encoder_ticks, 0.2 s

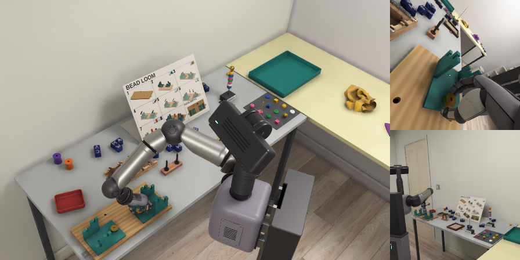R joints 106 7 48 82 -51 -90 -162, 420 -42 842, -1 0 -100, -78 -62 1, 34, tips 13 16 104, 20 62 105, 5 63 105, -8 34 55. Torso joints 742. Base. Camera -48 847 2210, 22 -70 -68, -93 -35 7
3256,2133,2597,2984,1466,1019,204,34,13,16,104,20,62,105,5,63,105,-8,34,55,742,0,0,2048

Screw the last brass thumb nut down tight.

3254,2134,2597,2982,1471,1020,211,24,13,21,104,20,57,105,5,58,105,-8,34,55,742,0,0,2048
